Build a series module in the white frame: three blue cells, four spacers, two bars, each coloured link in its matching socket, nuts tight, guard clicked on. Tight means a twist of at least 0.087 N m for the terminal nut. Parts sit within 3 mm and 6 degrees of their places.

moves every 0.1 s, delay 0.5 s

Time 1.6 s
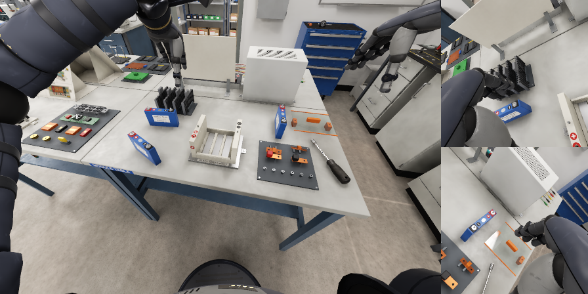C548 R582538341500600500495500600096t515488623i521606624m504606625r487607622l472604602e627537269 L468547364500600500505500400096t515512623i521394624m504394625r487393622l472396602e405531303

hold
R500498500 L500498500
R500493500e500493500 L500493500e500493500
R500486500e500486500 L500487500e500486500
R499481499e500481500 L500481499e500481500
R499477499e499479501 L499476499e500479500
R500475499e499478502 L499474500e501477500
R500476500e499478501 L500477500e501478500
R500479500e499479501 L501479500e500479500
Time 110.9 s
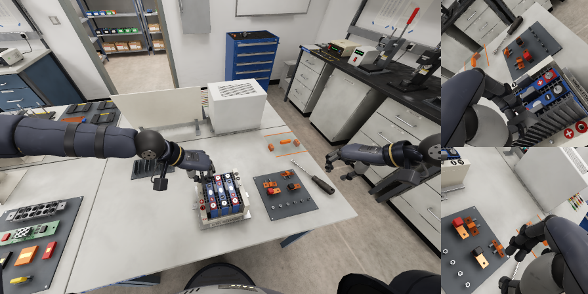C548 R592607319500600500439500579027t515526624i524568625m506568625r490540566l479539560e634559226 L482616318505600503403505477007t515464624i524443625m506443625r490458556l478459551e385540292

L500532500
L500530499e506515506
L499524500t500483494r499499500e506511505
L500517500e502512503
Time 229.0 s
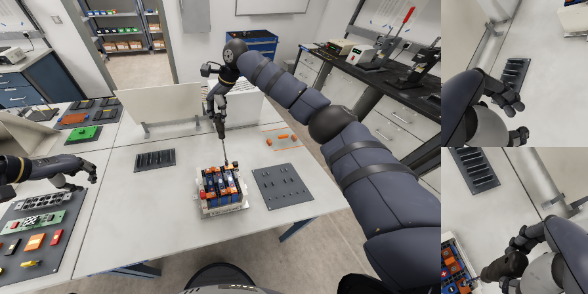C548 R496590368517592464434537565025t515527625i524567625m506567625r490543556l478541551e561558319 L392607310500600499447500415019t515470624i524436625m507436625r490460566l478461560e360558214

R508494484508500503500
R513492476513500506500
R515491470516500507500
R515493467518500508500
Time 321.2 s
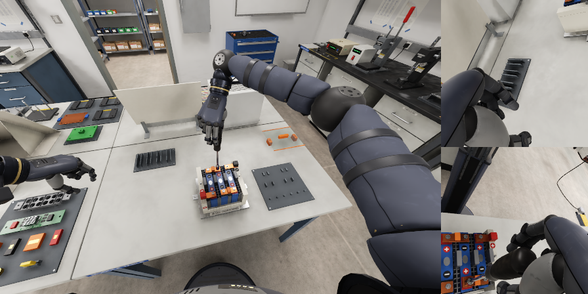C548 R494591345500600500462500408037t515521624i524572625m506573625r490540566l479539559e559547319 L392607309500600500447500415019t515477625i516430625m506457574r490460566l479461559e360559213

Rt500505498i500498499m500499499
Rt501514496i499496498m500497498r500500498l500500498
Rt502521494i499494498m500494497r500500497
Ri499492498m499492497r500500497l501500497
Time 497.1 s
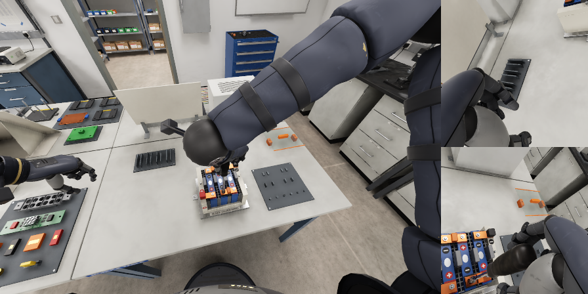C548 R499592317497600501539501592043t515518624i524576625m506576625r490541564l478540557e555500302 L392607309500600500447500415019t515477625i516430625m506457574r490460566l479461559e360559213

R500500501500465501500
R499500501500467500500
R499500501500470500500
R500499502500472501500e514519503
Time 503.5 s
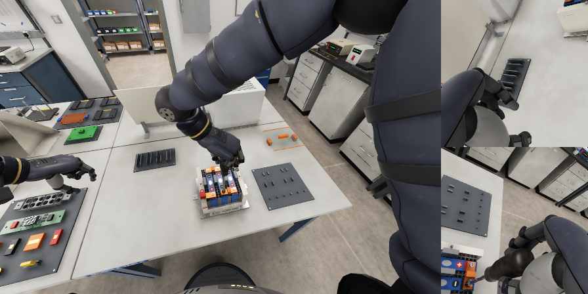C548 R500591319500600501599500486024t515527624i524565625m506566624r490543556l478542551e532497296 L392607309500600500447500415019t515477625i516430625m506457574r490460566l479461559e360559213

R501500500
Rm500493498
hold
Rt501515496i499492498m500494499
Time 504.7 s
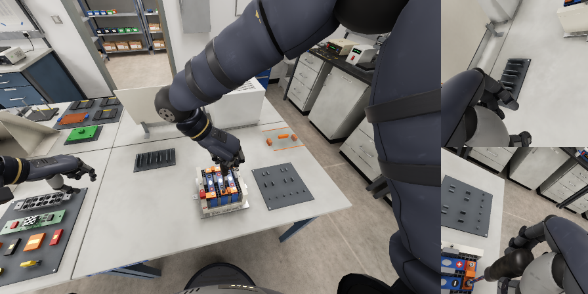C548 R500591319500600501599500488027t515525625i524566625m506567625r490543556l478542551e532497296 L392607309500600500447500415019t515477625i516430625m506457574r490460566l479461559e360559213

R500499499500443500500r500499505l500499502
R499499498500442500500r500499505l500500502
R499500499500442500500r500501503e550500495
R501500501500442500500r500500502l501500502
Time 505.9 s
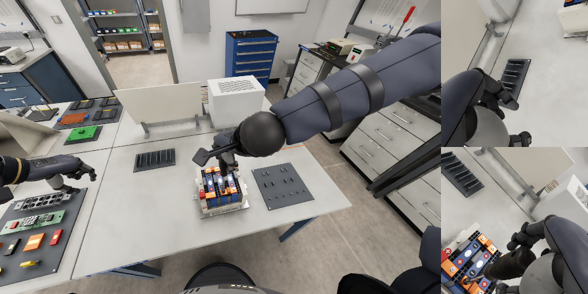C548 R500591318501600501450500586044t515517625i524577626m506576625r490540566l478539558e582506300 L392606309500600500447500415019t515477625i516430625m506457574r490460566l479461559e360559213

R501500501499471500500e518547513
R501501501499467500500e512555516
R500501501500462500500e503559518
R500501501500458500500e493558519
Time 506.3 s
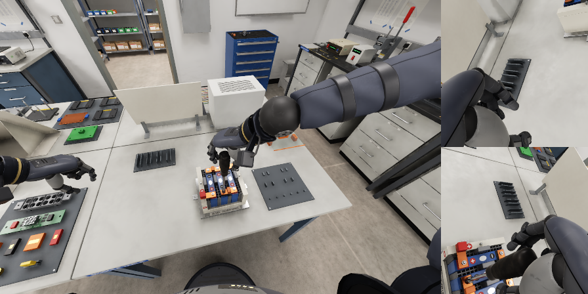C548 R500591318502600501412501547044t515517625i524577626m506576625r490540566l478539559e594510296 L392607309500600500447500415019t515477625i516430625m506457574r490460566l479461559e360559213

R500501500500452499500
R500500500500445499500
R499500500500442499500
R498500500500444499500e453507521
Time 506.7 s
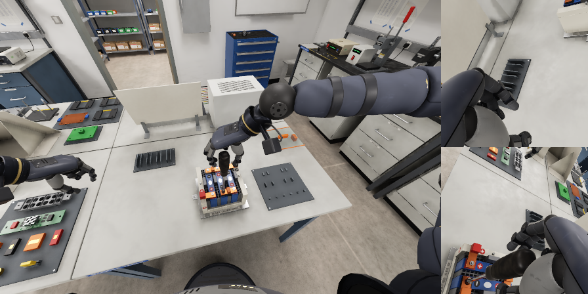C548 R500591319501600501400501501044t515517625i524577626m506576625r490540566l478539559e600528301 L392607309500600500447500415019t515477625i516430625m506457574r490460566l479461559e360559213

R498500500500464500500
R499500500500486499500
hold
hold
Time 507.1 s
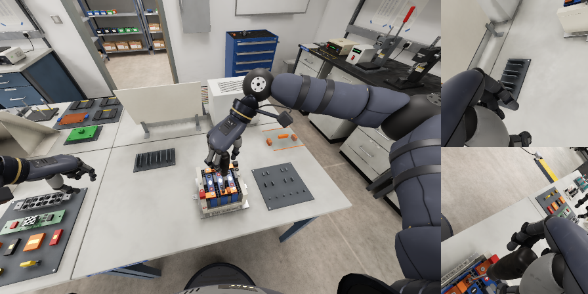C548 R500591319500600501427501432044t515517625i524577626m506576625r490540566l478539559e591546310 L392606309500600500447500415019t515477625i516430625m506457574r490460566l479461559e360559213

hold
R500500500
Rt500505500i500494500m500496500
hold
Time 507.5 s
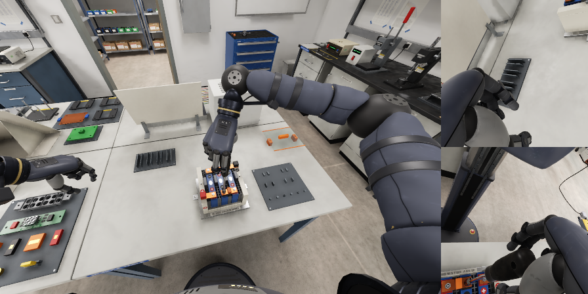C548 R500592319500600500463500407044t515517625i524577626m506576625r490540566l478539559e579549315 L392607309500600500447500415019t515477625i516430625m506457574r490460566l479461559e360559213

Rt500505500i500494500m500496500
Rt500505500i499494500m500496500
Ri500494500m500496500
Rt500505500i500494500m500496500
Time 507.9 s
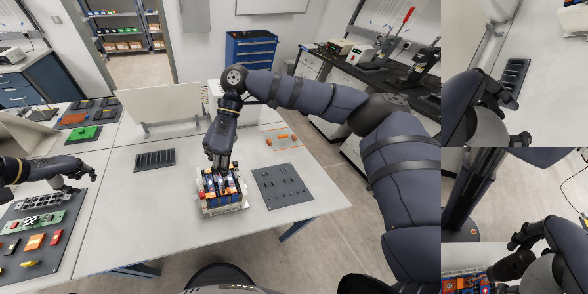C548 R500591319501600501463501407044t515517625i524576626m506576625r490540566l478539559e578549316 L392607309500600500447500415019t515477625i516430625m506457574r490460566l479461559e360559213

Rt499500500i500499500m500496501
Rm500498500
Rt501508498i499495499m500498499r500500499
Rt502516496i499492498m500496498r500500497l501500497
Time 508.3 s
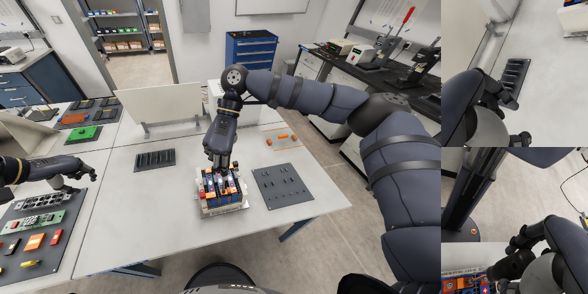C548 R500591319501600501463501407031t515523625i524568626m506570625r490540566l478539559e578549316 L392607309500600500447500415019t515477625i516430625m506457574r490460566l479461559e360559213

R500500500500511500500t501514497
R500500500500532500500t501514497i499492498m500495498r500500497e529497489
R501500500500547501500m500494498r500500497l501500497
R502500500501553501500t503516496i498491497r500500497e542491479
R501500499500552501500t503518495m499493497r500500497
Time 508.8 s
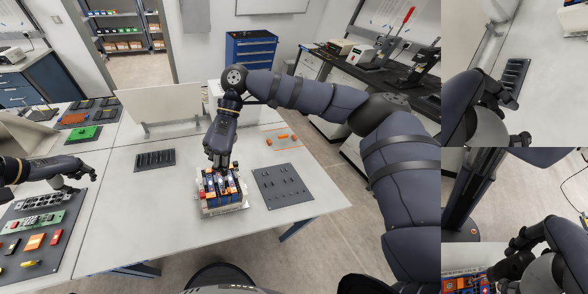C548 R500591319501600501463501407028t515524625i524566626m506568625r490540566l479539559e578549316 L392607309500600500447500415019t515477625i516430625m506457574r490460566l479461559e360559213

R500500499500548501500t503518495i498492498m499492497r500500497l500500498e528478480
R499500500500545501500l500500498
R498500500500542501500r500501497l500501498e512472486
R499500500500539501500m500492497
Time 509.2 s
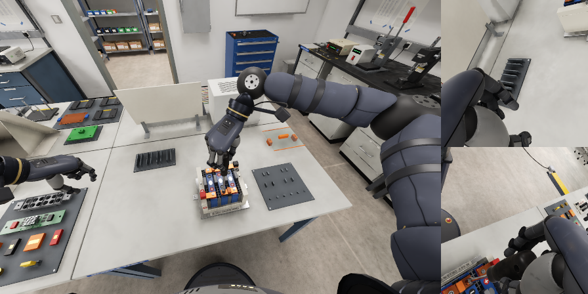C548 R500591319501600501422501438026t514525624i524565626m506568625r490540562l479539555e588548312 L392607309500600500447500415019t515477625i516430625m506457574r490460566l479461559e360559213

R501500500500537500500
R501500500500538500500e494496503
R500500500500540500500t502516495i499492497r499501499l500501499
R499500501500542500500
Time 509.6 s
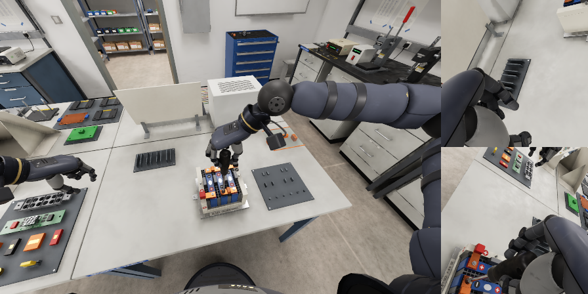C548 R500591319501600500400501505022t515528624i523563625m506567625r490540559l479539553e601539303 L392607309500600500447500415019t515477625i516430625m506457574r490460566l479461559e360559213

R499500501500546500500
R499500500500551500500r500502499l500501500
R499500500501553500500e443485520
R499500500501554499500
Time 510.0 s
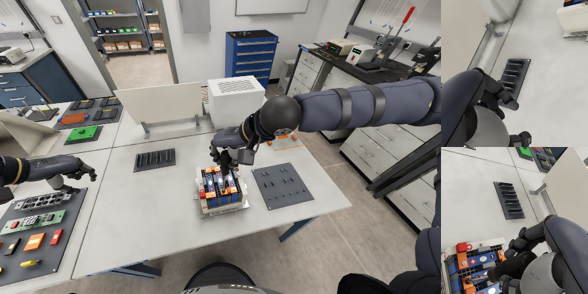C548 R500591319501600500419501559022t515528624i523563625m506567625r490541557l479540552e601532302 L392607309500600500447500415019t515477625i516430625m506457574r490460566l479461559e360559213

R499500500500554499500e441483511
R499500500499554499500e444475502
R500500500499554499500e449475496
R500500499499554499500e455475492
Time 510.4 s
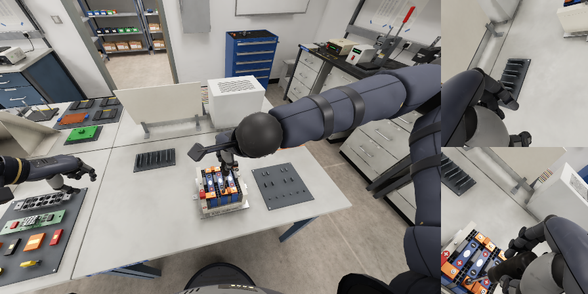C548 R500591319499600499477500597022t515528624i524563625m506567625r490543556l478542551e588528308 L392607309500600500447500415019t515477625i516430625m506457574r490460566l479461559e360559213

R500500499499554499500e460475488
R500500499500551499500e466477486
R500500499500545499500e462464473
R501500499499540500500e455456460
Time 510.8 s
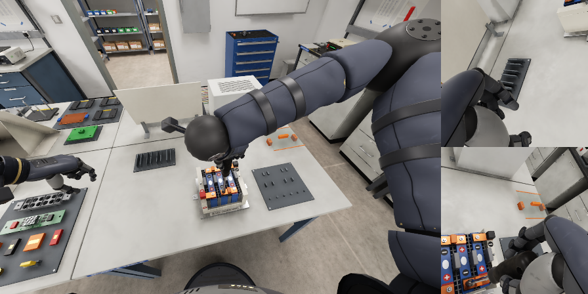C548 R500591319499600500555500583022t515528624i524563625m506567625r490543556l478542551e564520313 L392607309500600500447500415019t515477625i516430625m506457574r490460566l479461559e360559213

R500499500500530501500e464469467
R499499500500514501500
hold
hold
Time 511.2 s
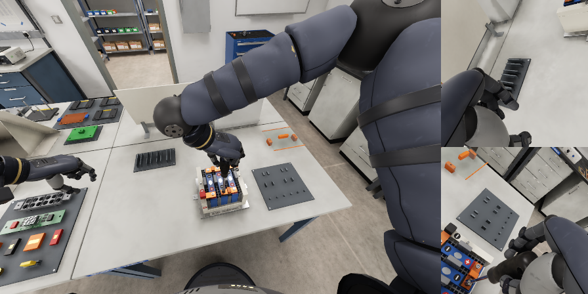C548 R500591318500600500598499520022t514528624i524563625m506567625r490543556l478542551e546510308 L392607309500600500447500415019t515477625i516430625m506457574r490460566l479461559e360559213

hold
hold
hold
R499499498
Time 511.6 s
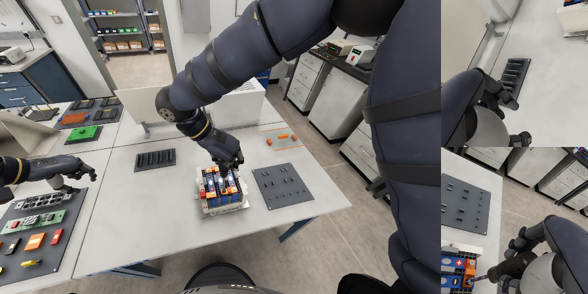C548 R500592319500600501599500485022t515528624i524563625m506567625r490543556l478542551e533497297 L392607309500600500447500415019t515477625i516430625m506457574r490460566l479461559e361559213

hold
hold
hold
hold
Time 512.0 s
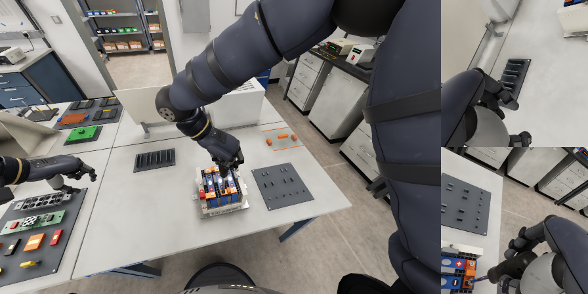C548 R500592319500600500599500485022t515528624i524563625m506567625r490543556l478542551e532497296 L392607309500600500447500415019t515477625i516430625m506457574r490460566l479461559e360559213

R500499499500499500500t502512498i499495499m500493498
R500500499500498500500t501504499i500498499m500498499
R500500500500497500500t500499500i500501500m500501500
R501500500500493500500t500498500i500502500m500502500e505503503
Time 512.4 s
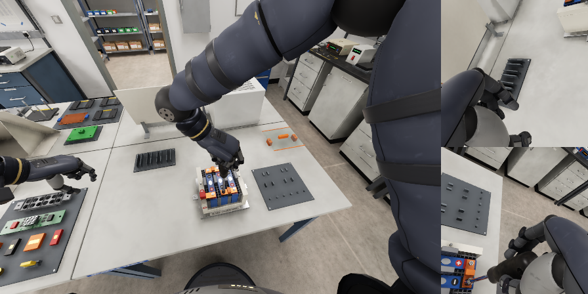C548 R500592318500600500599500485022t515528624i524563625m506567625r490543556l478542551e532497296 L392607309500600500447500415019t515477625i516430625m506457574r490460566l479461559e360559213

R501500500500474499500t500497500i500503500m500503500e521511515
R501500499500453500500t500496500i500504500m500504500e537521526
R501500500500444501500t500492500i500510500m500508500r500498504l501498502e538516520
R501500501501443501500l500499503
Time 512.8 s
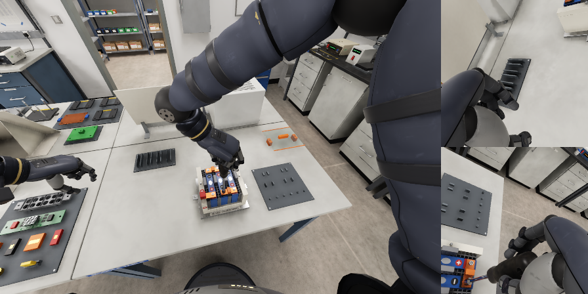C548 R500592318500600500599500487023t515527624i524563625m506568625r490543556l478542551e533497296 L392607309500600500447500415019t515477625i516430625m506457574r490460566l479461559e360559213

R500500500501442500500i500507500m501503500r500498507l501498506
R499499499501442500500r500500504l500499504
R499499499500442500500r500500504e550501495
R500500500500442500500l500500502
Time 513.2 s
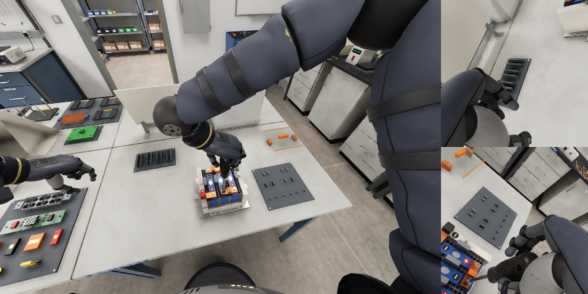C548 R500591318500600500593500536032t515523624i524567625m506572625r490543556l478542551e542502302 L392607309500600500447500415019t515477625i516430625m506457574r490460566l479461559e360559213

R502501501500442500500r500500502e562513492
R502501500500444500500r500500502
R501500500500452501500l500500501e548515488
R500500500500460501500r500499501
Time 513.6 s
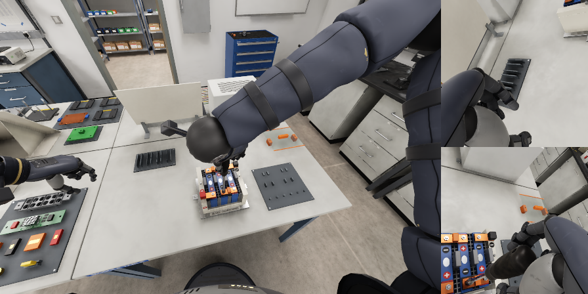C548 R500591318500600500531500595044t515517624i524576625m507577625r490541563l478540557e558502304 L392607309500600500447500415019t515477625i516430625m506457574r490460566l479461559e360559213

R500500500499463500500
R500500501499466500500l501500501
R500499503500470501500
R500499502500472501500e515528506
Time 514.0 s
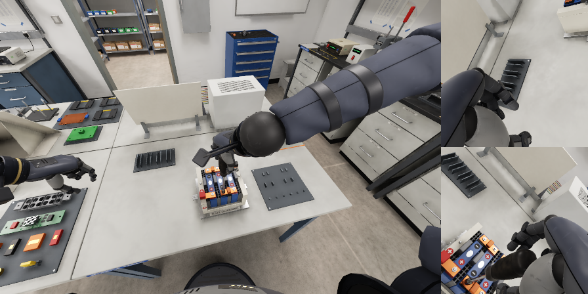C548 R499592318501600500448500586044t515517624i524576625m507577625r490541565l478540558e582507300 L392607309500600500447500415019t515477625i516430625m506457574r490460566l479461559e360559213

R500499501500471501500e517547513
R501501501500467500500e514556516
R501501501500462500500e504560518
R500501500500459500500e491559520
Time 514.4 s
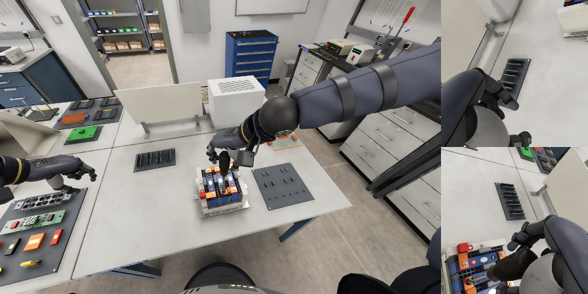C548 R500591318501600500411501546044t515517624i524576625m507577625r490540566l479539559e594511296 L392607309500600500447500415019t515477625i516430625m506457574r490460566l479461559e360559213

R500501500500453499500e477546522
R500500500500446499500
R499500500500442500500
R498500500500444500500e452507521
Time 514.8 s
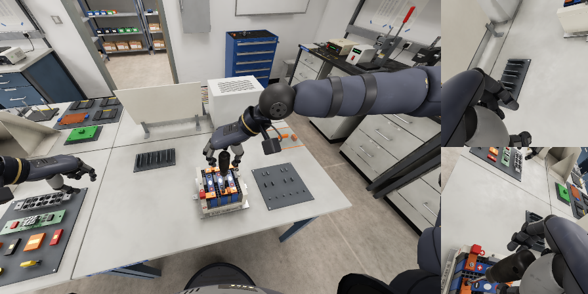C548 R499591318500600500400500501044t515517624i524576625m507577625r490540566l479539560e599528301 L392606309500600500447500415019t515477625i516430625m506457574r490460566l479461559e360559213

R498500500500464500500
R499500500501487499500
R501500500501498499500
hold
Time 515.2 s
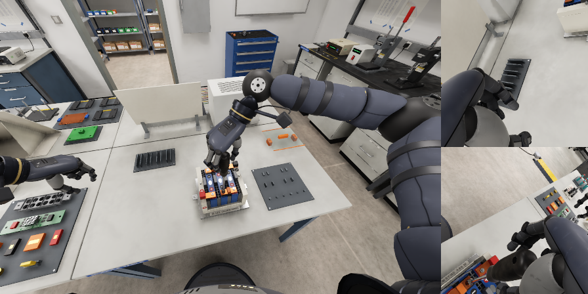C548 R500591318500600500426500432044t515517624i524576625m507577625r490540566l479539560e591548310 L392607309500600500447500415019t515477625i516430625m506457574r490460566l479461559e360559213

Rt500503500i500497500m500497500
Rt500505500i500496500m500496500
Ri500496500m500496500
Rt500504500i500496500m500496500
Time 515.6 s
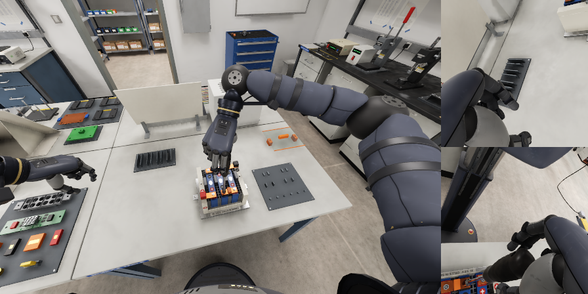C548 R500591318500600500462500408044t515517624i524576625m507577625r490540566l479539560e579550315 L392607309500600500447500415019t515477625i516430625m506457574r490460566l479461559e360559213

Rt500503500i500496500m500496500
Rt500503500i500496500m500496500
Rt500503500i500496500m500496500
Rt499500500i500496500m500496500
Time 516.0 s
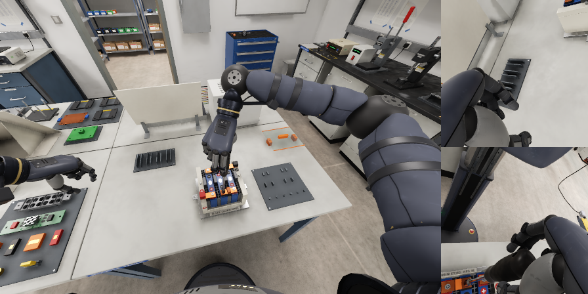C548 R500591318500600500462500408038t515520624i524573625m507573625r490540566l479539560e578550316 L392607309500600500447500415019t515477625i516430625m506457574r490460566l479461559e360559213

R500500500t500499500i500502500m500496500
Rt500504500i499500500m500499500
Rt501513498i499496499m500498499r500501498l500500498
Rt501516497i499493499m499496498r500500497
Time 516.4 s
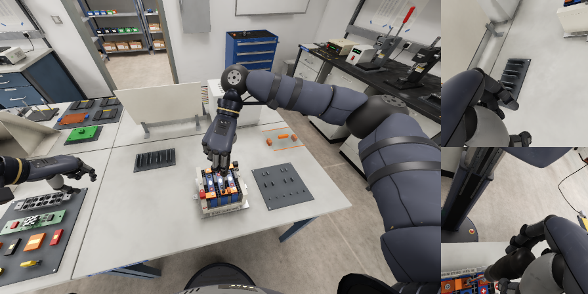C548 R499591318500600500462500408030t515523624i524569625m507569625r490540566l479539560e578550316 L392607309500600500447500415019t515477625i516430625m506457574r490460566l479461559e360559213

R501500500500502500500t501511497i500495499r500500497l501500497
R500500500500520500500t501511497i499494499m500494498r500500497
R500500500500541500500m500494498r500500497l501500498e535495486
R502500500500551500500t501514497i499492498m500492498r500500497l500500498
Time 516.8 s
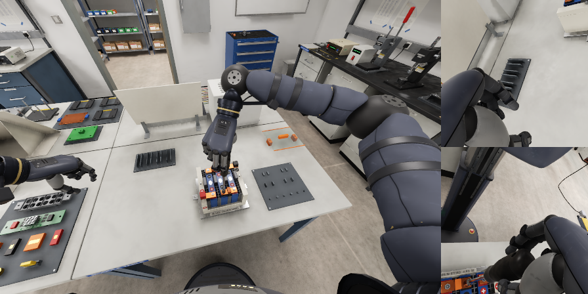C548 R500591318500600500462500408029t515523624i523568625m507567625r490540566l479539560e578550316 L392607309500600500447500415019t515477625i516430625m506457574r490460566l479461559e360559213

R502500499501553500500t502516496i499491498m500492497r500500497l500500498e539487479
R501500499501551501500t502518495m500491497r500500497l500500498
R500500500500547501500t502519495r500501497l500501498e525475481
R499500500500544501500l500501498
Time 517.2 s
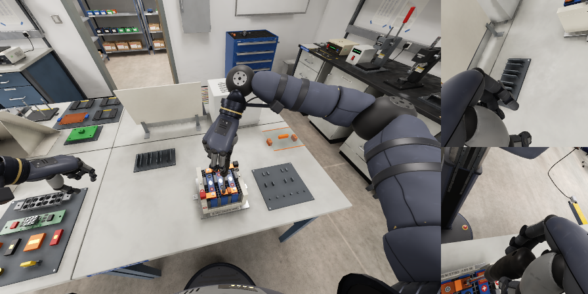C548 R500591318500600500443501418027t515525624i523568625m506567625r490540562l479540556e582550314 L392607309500600500447500415019t515477625i516430625m506457574r490460566l479461559e360559213

R499500500501541501500l500501498
R500500500501539500500i499491498r499501499
R501500500500539500500e496492501
R501500500500540500500
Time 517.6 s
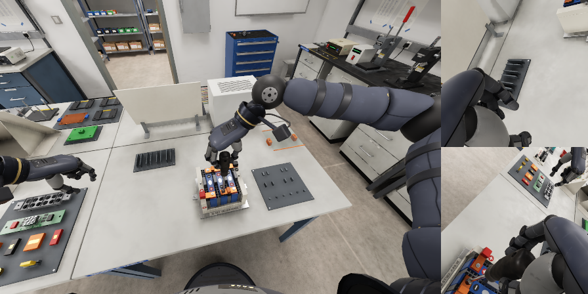C548 R500591318501600501402501481026t515525624i524567625m507566625r490540559l479540554e597545306 L392606309500600500447500415019t515477625i516430625m506457574r490460566l479461559e360559213

R500500500500542500500t503519495m499491497r500501499l500501499
R499500500500546500500
R499500500500550500500
R500500500500552499500
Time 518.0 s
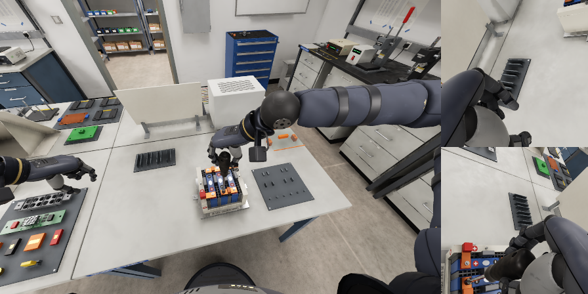C548 R500591319501600501409501541026t514525624i524567625m507566625r490541557l479541552e602534302 L392607309500600500447500415019t515477625i516430625m506457574r490460566l479461559e360559213

R500500500500553499500e442486518
R499500500500553499500e441480512
R500501499500554499500e441465500
R501500499500554499500e446468495
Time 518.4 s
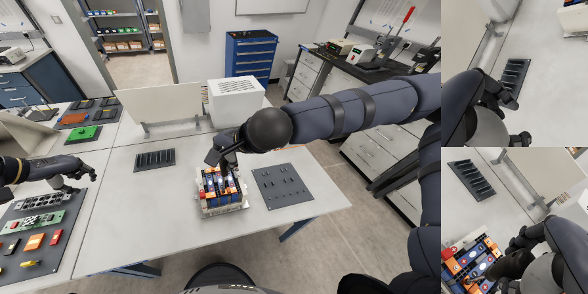C548 R500591318500600500454500589026t515525624i524567625m506566625r490542556l478542551e594531306 L392607309500600500447500415019t515477625i516430625m506457574r490460566l479461559e360559213

R501500499500554499500e454475493
R501500500499554499500e459476489
R501500500499553499500e464476486
R500501499499550499500e460466475
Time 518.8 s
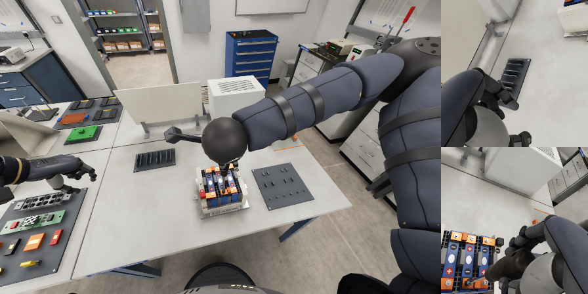C548 R500591318499600500531500595026t515525624i524567625m506566625r490542556l478542551e571525313 L392607309500600500447500415019t515477625i516430625m506457574r490460566l479461559e360559213

R500501499500547500500e451455459
R499500500501533501500e462468465
R499500501t505518495r500501500
R501500501499502500500
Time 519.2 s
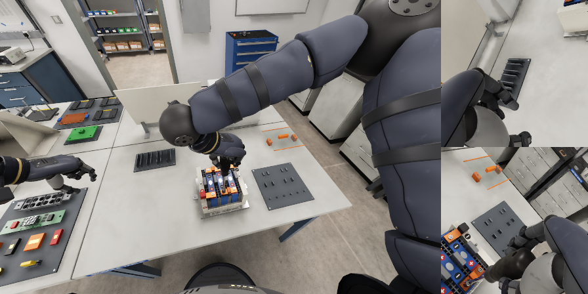C548 R500591319501600500591499542026t515525624i524567625m506566625r490542556l478542551e551512310 L392607309500600500447500415019t515477625i516430625m506457574r490460566l479461559e360559213

hold
hold
R500500499500499500500t501517495m500493497
R499500499500498500500t500508499i499496499m500497499
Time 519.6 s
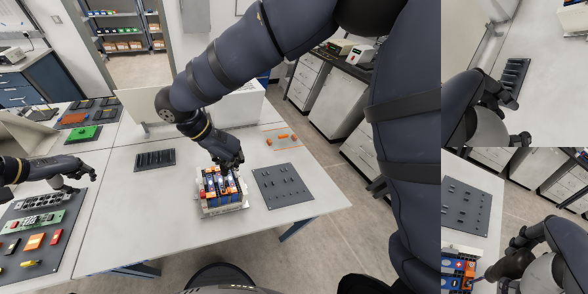C548 R500591319501600501599500486026t515525624i524567625m506566625r490542556l478542551e534497297 L392607309500600500447500415019t515477625i516430625m506457574r490460566l479461559e361559213

R500500500500497500500t500499500i500501500m500501500
R501500500500493500500t500498500i500502500m500502500e507503505
R502501500500474500500t500498500i500503500m500503500e522511516
R501501500499453500500t500497500i500504500m500504500e533515521
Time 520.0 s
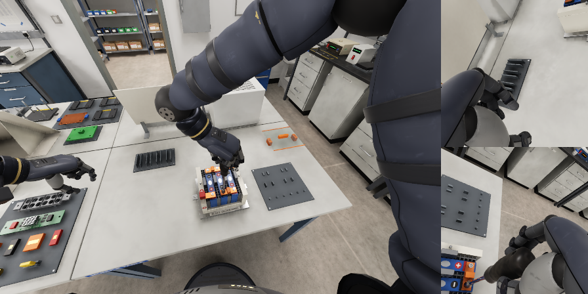C548 R500591318501600500599499486026t517525624i524567626m506566625r490543556l478542551e532497296 L392606309500600500447500415019t515477625i516430625m506457574r490460566l479461559e360559212

R501500500500444501500t500493500i500507500m500508500r500499502l500499501
R500499500500442501500t499495500r500500504l501498505
R499499499500442500500r500499504l500498504
R499500499501442500500r500498506l500500504
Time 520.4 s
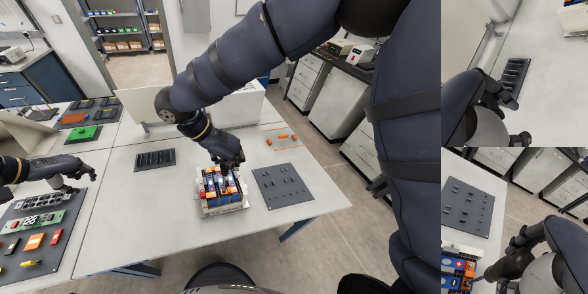C548 R500591319501600500600499497030t516523624i524569626m506568625r490543556l478542551e534498297 L392607309500600500447500415019t515477625i516430625m506457574r490460566l479461559e360559213

R500500500500442500500r500498505l500499504e550501496
R501500501500443500500r500499504l501499504
R502500501500443501500e562512493
R502500500500444501500r500500502
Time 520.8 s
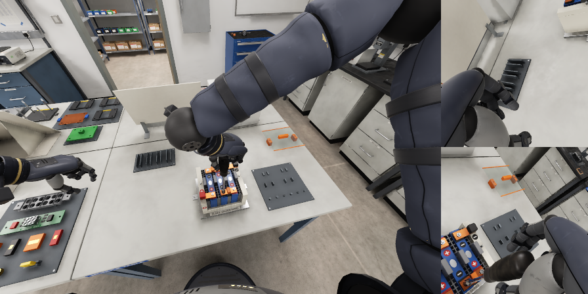C548 R500591319500600499568500573043t516517624i524576626m506576625r490542559l478540554e548500302 L392607309500600500447500415019t515477625i516430625m506457574r490460566l479461559e360559213

R501499499500452500500r500500501l500500501
R500500500499460500500e531510490
R499501501499464501500
R499500501499468501500
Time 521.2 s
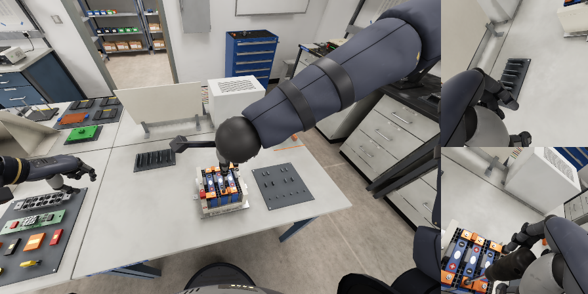C548 R500591318501600500487500599044t515517624i524576626m506576625r490540565l479539558e569501300 L392607309500600500447500415019t515477625i516430625m506457574r490460566l479461559e360559213

R500499502500471501500e513513500
R500499502500472501500e519532508
R501500501500471500500e520548514
R501501501500468500500e515557517
